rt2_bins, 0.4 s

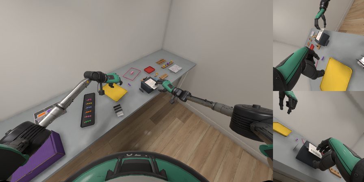R 614 -181 83, 52 45 -72, 55 46 69, 40, tips 15 19 124, 21 74 125, 4 74 125, -12 75 122, -27 77 109. L 567 149 151, 38 5 -92, -38 92 -10, 26, tips 15 -19 125, 16 -76 126, 6 -43 74, -10 -40 66, -22 -39 60. Base. Head 0 48. Camera 86 0 641, 66 0 -75, 0 -100 0

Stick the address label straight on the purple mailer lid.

0 138 139 125 128 128 130 182 128 133 128 128 122 128 128 122 128 128 121 128 128 122 128 128 128 128 128 128 128 185 128 128 128 128 128 128 128 128 128 128 128 128 128 128 128 128 128 128 128 128
